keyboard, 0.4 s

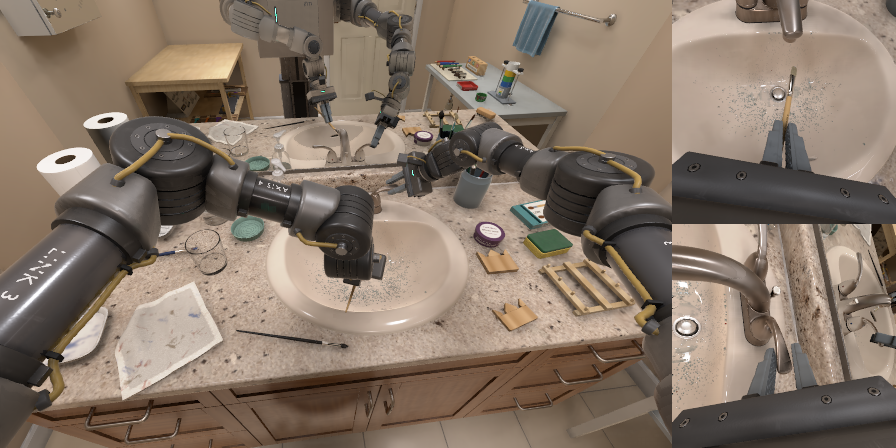R 162 511 679, -51 74 44, -14 -58 80, 21. L 56 532 408, 16 82 54, 96 0 -28, 6. Base. Head -5 44. Camera 1463, 0 70 72, 100 0 0

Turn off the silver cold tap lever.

R> d6 r14 s5 z24 L> d34 f4 s29 i2 e14 l2 x6
